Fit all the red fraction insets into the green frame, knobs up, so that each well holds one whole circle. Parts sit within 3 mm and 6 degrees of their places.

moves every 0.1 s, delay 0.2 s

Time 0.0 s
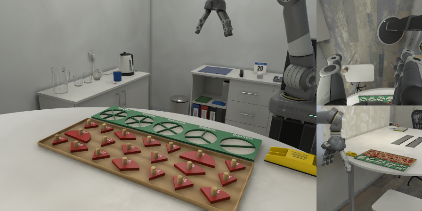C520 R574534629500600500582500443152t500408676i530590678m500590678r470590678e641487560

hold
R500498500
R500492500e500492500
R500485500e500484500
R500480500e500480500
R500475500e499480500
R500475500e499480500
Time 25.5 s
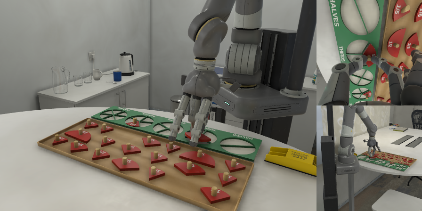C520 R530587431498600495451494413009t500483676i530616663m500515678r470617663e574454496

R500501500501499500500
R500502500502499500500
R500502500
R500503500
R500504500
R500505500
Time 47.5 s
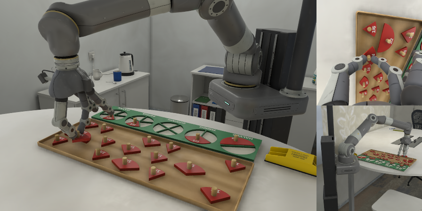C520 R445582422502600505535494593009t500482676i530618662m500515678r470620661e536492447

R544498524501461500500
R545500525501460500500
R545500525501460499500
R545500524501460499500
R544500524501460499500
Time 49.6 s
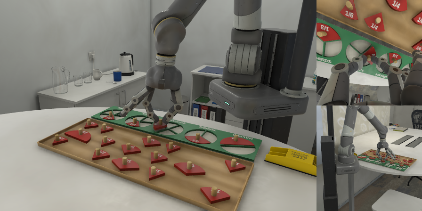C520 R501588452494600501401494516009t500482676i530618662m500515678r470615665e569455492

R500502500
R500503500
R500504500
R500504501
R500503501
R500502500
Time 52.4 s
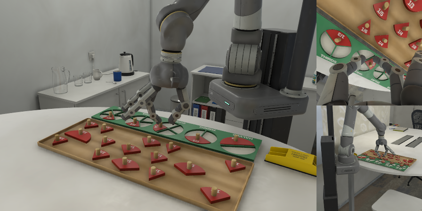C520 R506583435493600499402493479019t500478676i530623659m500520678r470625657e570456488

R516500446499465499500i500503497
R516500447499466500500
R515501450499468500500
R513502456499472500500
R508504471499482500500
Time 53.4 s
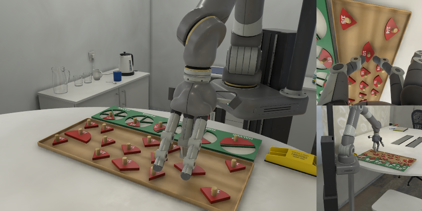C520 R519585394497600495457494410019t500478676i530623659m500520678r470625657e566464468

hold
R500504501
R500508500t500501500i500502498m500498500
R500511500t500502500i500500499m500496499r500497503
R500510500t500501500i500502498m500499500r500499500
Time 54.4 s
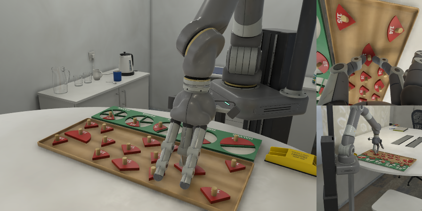C520 R519591394497600494457494410013t500480676i530624658m500517678r470621661e565465466

R500500500t500501499i500499501m500497498r500502498
Ri500496504m500497498r500499500
R500499500i500494505r500499501
R500495500i500494505r500499501
R500489501i500498502
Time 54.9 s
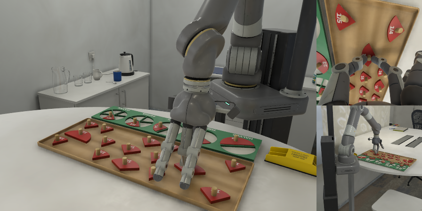C520 R519591394497600494457494410009t500482676i530622660m500514678r470619662e565465466

R502481504500503500500i500498502
R505476511500508500500
R514482528500520500500i500500499
R522490546500533499500
R525495552500538499500
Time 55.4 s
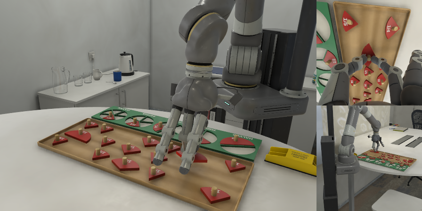C520 R522582400496600494443493418009t500482676i530618663m500514678r470620661e570460475

R524499552501539500500
R524501551501538500500
R524501551501538499500
R521502544501532499500
R513505528501520499500
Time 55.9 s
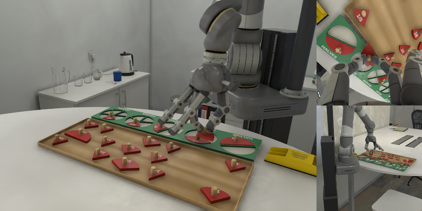C520 R535581429494600497403493479009t500482676i530614666m500514678r470620661e578453501

R506509513502510499500
R502513504502504500500
R501513501
R500509501
R499505500
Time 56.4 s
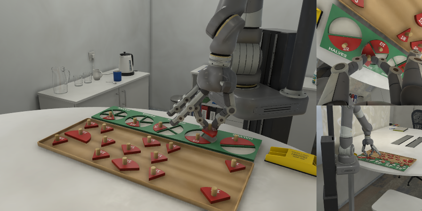C520 R539586437494600500400494499009t500482676i530614666m500514678r470620661e578453504

hold
hold
hold
R500500500500500499500
R500501499500500498500
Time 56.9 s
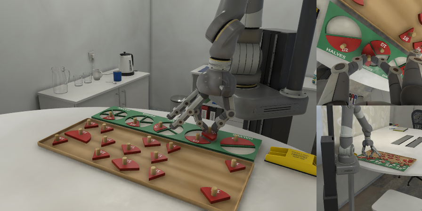C520 R539587437494600500400494499009t500482676i530614666m500514678r470620661e578453502

R500503499
R500504500
R500504501
R500504500
R500503500
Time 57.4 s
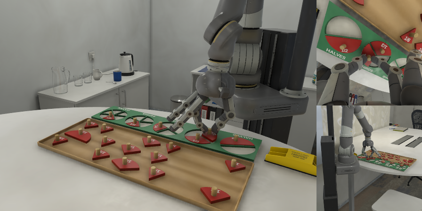C520 R539589437496600500400496499009t500482676i530614666m500514678r470620661e577453500

R500502500
hold
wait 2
Ri500503498m500499500
Rt500499500i500501500m500499500
Rt500498500m500502500
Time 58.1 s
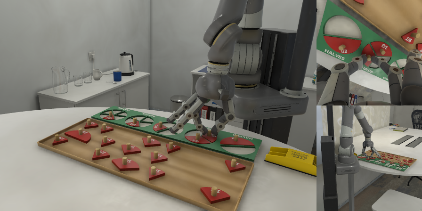C520 R539590437496600500400496499009t500482676i530614666m500514678r470620661e577453500

Rt500497500m500503500
Rt500496500m500504500
Rt500498500i500502499m500504500r500501499
Rt500498500i500506496m500503500r500502498
Ri500507494r500503497
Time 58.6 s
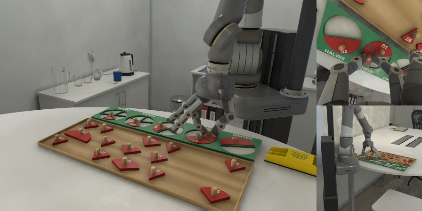C520 R539590437496600500400496499016t500479676i530615665m500518678r470620661e577453500

R500499500i500506494r500504496
R500495500i500505496m500501500r500505496
R500490500
R500485498500499500500i500503497
R498485487500494500500i500505496r500502498
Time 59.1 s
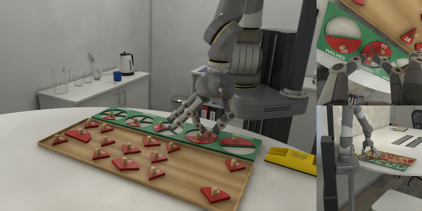C520 R539588437495600500400495499020t500478676i530620661m500520678r470622659e578453502

R495491469501485500500
R493497452501478500500
R492500441500473500500
R491500438499470501500i500503497e495512452
R491499438499470501500e495515453
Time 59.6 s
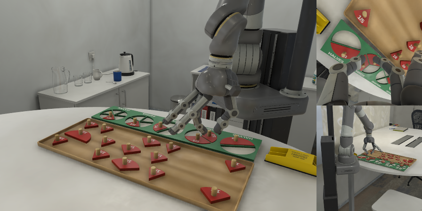C520 R536583417495600499406496467020t500478676i530623659m500521678r470624657e576455488

R491499438499470500500
R490500437499471500500i500503497
R490501440498472500500
R491501444498473500500
R493502456498479500500i500504496
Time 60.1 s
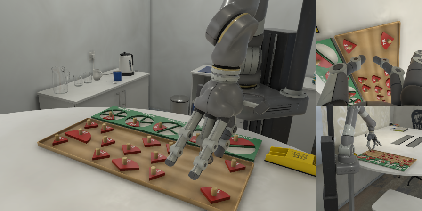C520 R532583382497600497439495421020t500478676i530622659m500521678r470624657e570466463

R496505475498488500500
R498505491498495501500
R499503499
hold
hold
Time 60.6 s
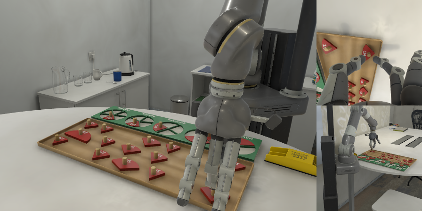C520 R530585369497600495458494410020t500478676i530622659m500521678r470624657e566472454

hold
hold
R500500500
hold
R500503500
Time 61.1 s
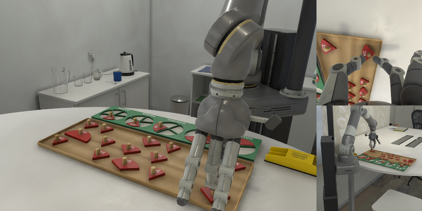C520 R530586369497600494457493410020t500478676i530622659m500521678r470624657e566472455

R500506501
R500509501t500501500i500502498m500498500r500499501
R500511500i500501499r500497503
R500510500i500502498r500499500
R500506500t500501500i500502499m500498499r500498501
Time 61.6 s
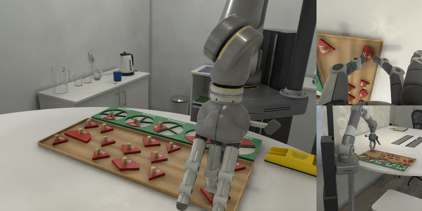C520 R530590369497600494457494410018t500478676i530621660m500519678r470624658e566473453

R500502500t500504500i500504496m500495500r500502498
Rt500504500
Rt500504500r500506495
Rt500504500m500495500
Rt500501500m500499500
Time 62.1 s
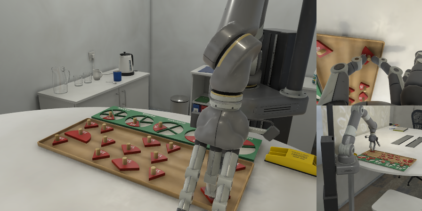C520 R530591369497600494457493410011t500481676i530624657m500515678r470622660e565473452

Ri500498502m500498499r500500499
R500498501i500496504r500498502
R500493501t500502499i500495504m500496498
R499485502500501500500i500495504m500497499r500496504
R499477504500504500500r500498502
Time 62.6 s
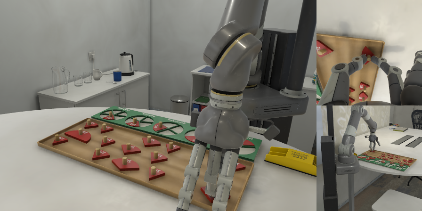C520 R530590370497600494457493410009t500482676i530622660m500514678r470623658e566473453

R497478512500514499500
R492486525500527500500i500499501
R489494535501537500500
R488497540501543500500
R488499541500545500500e512489516
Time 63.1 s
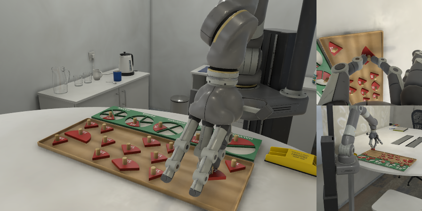C520 R526581380495600496426493433009t500482676i530618662m500514678r470621660e569467461

R488500542500545500500
R488500542500545500500
R487500542501545500500
R487500541501545499500
R487500540501545500500
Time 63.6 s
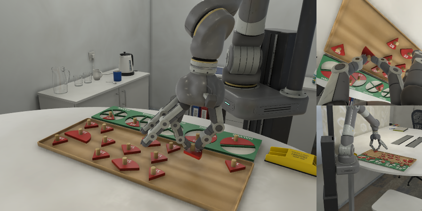C520 R519581403494600500401494514009t500482676i530618662m500514678r470621660e574461471

R487500541501545500500
R487500542500545500500
R487500541500545500500
R488500541501544500500
R488500540501543500500e502497509
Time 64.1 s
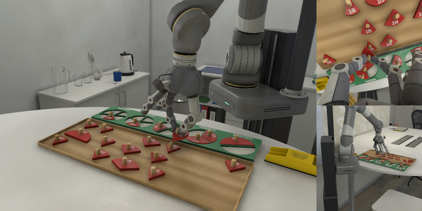C520 R512581426497600504449495586009t500482676i530618662m500514678r470621660e574457480

R488500539501542500500
R491502531501533500500
R494505518501520500500
R497509508501509500500
R499513502
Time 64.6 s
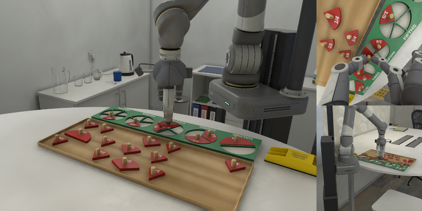C520 R507582444501600505514495599009t500482676i530618662m500514678r470621660e574456484

R500513500
R500509500
R500504500
hold
hold
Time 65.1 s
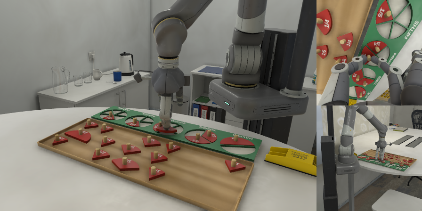C520 R507588445501600506516494599009t500482676i530618662m500514678r470621660e573458480

R500501500499501500500
hold
R500502501499500499500
R500503500
R500504500
R500504500
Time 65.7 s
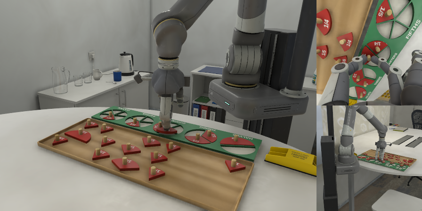C520 R507588445502600505516495599009t500482676i530618662m500514678r470621660e573458479

R501503500
R500502500
R500501500
hold
hold
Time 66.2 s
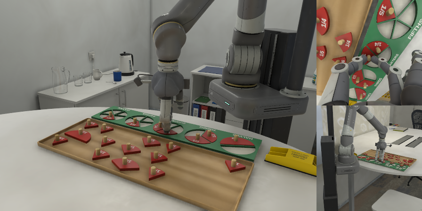C520 R507590445502600505516495599009t500482676i530618662m500514678r470621660e572458478

Rt500501500m500499500
Rt500499500m500499500
Rt500498500m500502500
Rt500497500m500503500
Rt500496500m500504500
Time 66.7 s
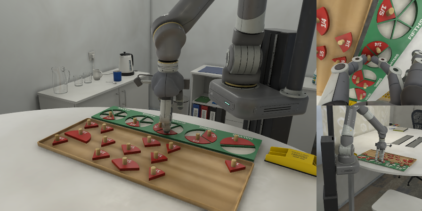C520 R507590445502600505516495599011t500481676i530618662m500515678r470621660e572458478

Rt500497500i500501499m500505500r500501499
Ri500504497r500502498
Ri500505496r500503497
R500498500i500505496
R500495500r500505496
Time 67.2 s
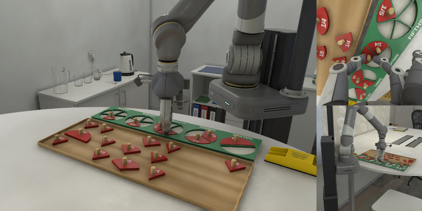C520 R507590445502600505516495599020t500478676i530622660m500520678r470620661e572458478

R500490500i500502498
R499485499500501500500
R492486491500507500500
R482491479501515500500i500503497
R474496469501521500500
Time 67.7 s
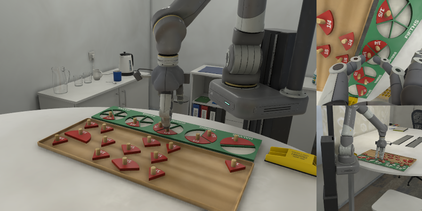C520 R505584443502600504521496598020t500478676i530622659m500521678r470625657e573457480

R471500465501524501500
R476503472501520501500
R486506485500512500500
R494506494499505500500
R498503499
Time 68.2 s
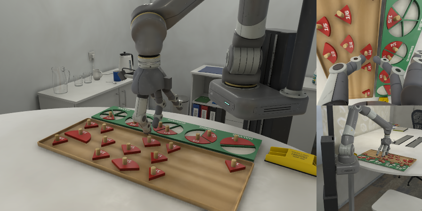C520 R494584428504600506553493585020t500478676i530622659m500521678r470625657e569466463

R500501501
hold
hold
R500504500
R500509501t500501500i500502498m500499500
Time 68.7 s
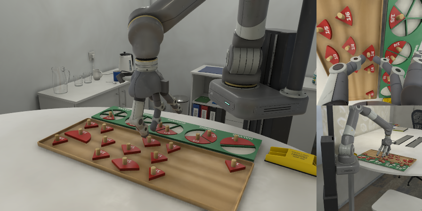C520 R493586428504600505555494583020t500478676i530622659m500521678r470625657e568467460

R500511501500499500500t500502499i500501499m500497499r500497502
R500511500t500501500i500502498m500499500r500499500
R500508500t500502499i500502498m500497499r500498502
R500504500t500503500i500503497m500497500r500502499
Rt500504500m500495500
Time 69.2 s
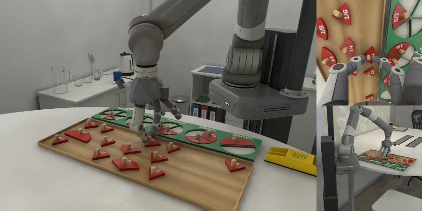C520 R493591428504600505554494584017t500479676i530621660m500519678r470623658e567469458

R500500501
Rt500504500i500504496m500496500
Rt500501500m500495500
Ri500503497m500498499
R500499500i500502498r500499501
R500495500i500502498r500498502
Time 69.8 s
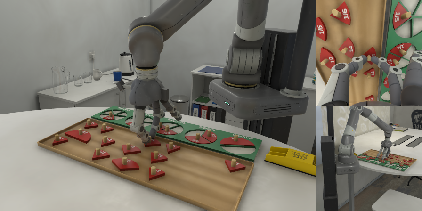C520 R493591428504600505554494584009t500482676i530620661m500514679r470624658e567469458

R500489501i500502498
R502482504500499500500t500501499r500498502
R506477511500496500500
R516481528500488500500i500503497
R525490546500482500500
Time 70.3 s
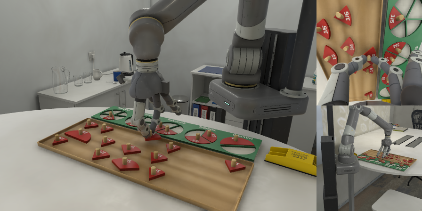C520 R494584430503600505552494585010t500482675i530617663m500515678r470622660e569465464

R529496552500480500500
R528499551501480500500
R521503538502484499500
R512506522501491499500
R505511509501496500500
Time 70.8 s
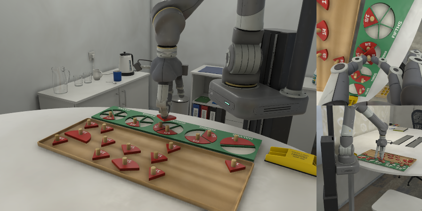C520 R507581455501600505520495598010t500482675i530615665m500515678r470621660e574454494

R502514502
R501512500
R500508500
hold
R500501501
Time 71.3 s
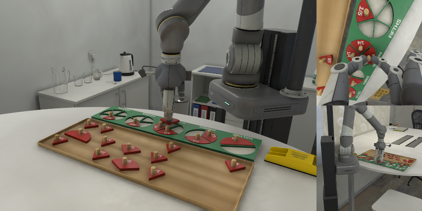C520 R509587457501600506516494599010t500482675i530615665m500515678r470621660e574454491

hold
hold
R500500500500499499500
R500501500
R500502500500499499500
R500503500
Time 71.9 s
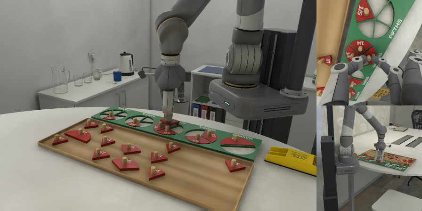C520 R509588458501600506515494599010t500482675i530615665m500515678r470621660e574455490

R499504500
R500504500
R500503500
R500502500
hold
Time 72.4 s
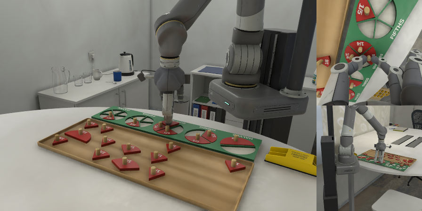C520 R509590458502600506515494599010t500482675i530615665m500515678r470621660e573455488

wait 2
Ri500503498m500499500
Rt500499500i500501500m500499500
Rt500498500m500502500
Rt500497500m500503500
Rt500497500i500498501m500504500
